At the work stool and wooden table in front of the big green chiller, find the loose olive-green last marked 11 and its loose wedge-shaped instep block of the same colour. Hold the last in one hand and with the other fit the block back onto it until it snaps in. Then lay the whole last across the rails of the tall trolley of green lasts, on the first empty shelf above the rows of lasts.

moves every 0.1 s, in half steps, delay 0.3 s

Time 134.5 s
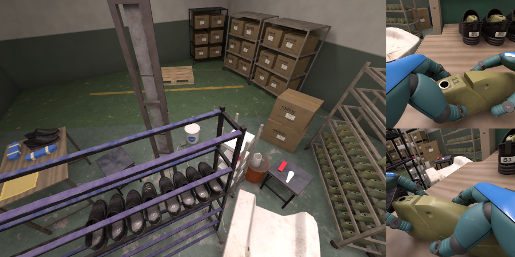C543 R439833092464556575590500543063t515508624i521586625m504586625e405796000 L432828107525579444409500458046t515483625i521424625m504422625e316797143

Rt500505500i500495500m500501500 Lt500514499i500485500m500486500
Rt500499500i500495500m500501500 Lt500511499i500490500m500491500
Rt500507500m500497500 Lt500506500i500496500m500497500
Rt501523497i499486498m500491499 Lt500500501
Rt502538490i499477495m500487497
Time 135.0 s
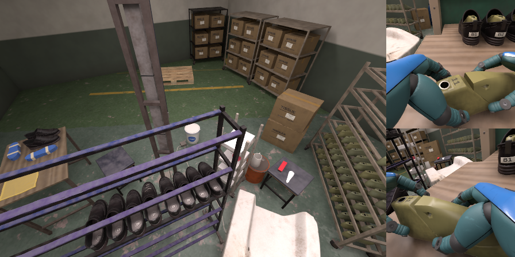C543 R438833092464556575590500543055t516512624i521580626m504584625e405796000 L432828107525579444409500459071t515496624i521411625m504410625e316797143

Rt503540488i499475494m500486497 Lt500498500
Rt503541487i499473493m500484496
hold
hold
hold
hold
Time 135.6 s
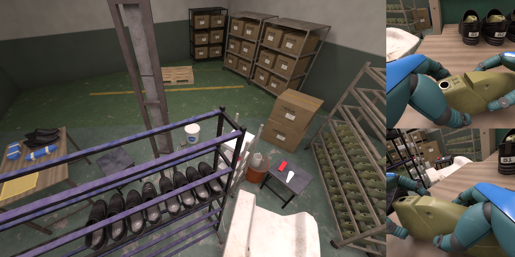C543 R438832092464556575590500543050t516515624i520579625m504582625e405796000 L432828107525579444409500459068t515495624i521412625m504411625e316797143

R500494500 L500494500
R500488500e500492502 L500488500e502490500
R500480500e498482502 L500480498e502482500
R498470500e500474502 L498472498e500474498
R496460498e500468500 L496466498e500470498
R499452496e502460498 L496460498e500464500
R500450496e502456498 L498456498e502460500
